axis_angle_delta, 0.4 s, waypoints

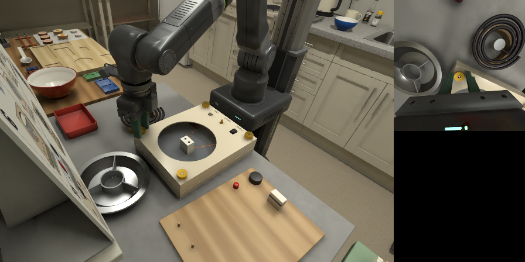R 622 66 934, 0 0 -100, -86 -51 0, 31. Base. Camera 841 507 1345, -53 -55 -65, -76 65 8

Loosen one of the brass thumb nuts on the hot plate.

position: 0.0 -0.1 0.0; rotation: 0.00 -0.01 -1.00 29.5; gripper: 0.0
base: 0.0 0.0 0.0
